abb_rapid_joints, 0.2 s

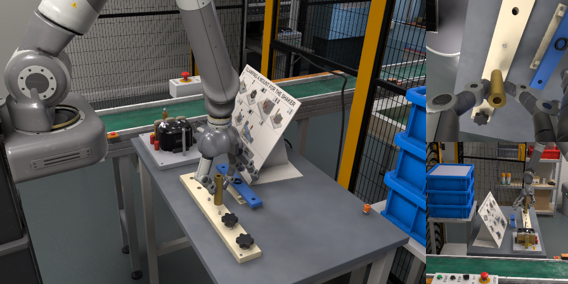R joints 13 31 -4 132 2 19 -37, 430 -106 911, 0 0 -100, 98 17 0, 16, tips 0 -21 175, 30 106 171, 0 18 177, -30 106 171. Torso joints 855. Camera -8 -848 1489, 44 77 -46, 87 -49 1
MoveAbsJ [12.7,30.9,-3.5,132.4,1.5,19.2,-36.7], vmax, fine, tool0;
g_MoveTo 15.7;
Set_thumb [0.0,-20.9,174.8];
Set_index [30.3,106.4,170.8];
Set_middle [0.0,18.1,177.0];
Set_ring [-30.3,105.6,171.1];
Set_torso [855.1];

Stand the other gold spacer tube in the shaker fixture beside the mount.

MoveAbsJ [3.1,26.9,-5.5,133.1,1.7,23.5,-28.9], vmax, fine, tool0;
g_MoveTo 1.0;
Set_thumb [0.0,-0.9,166.8];
Set_index [30.3,101.3,174.0];
Set_middle [0.0,-12.9,162.0];
Set_ring [-30.3,99.7,174.3];
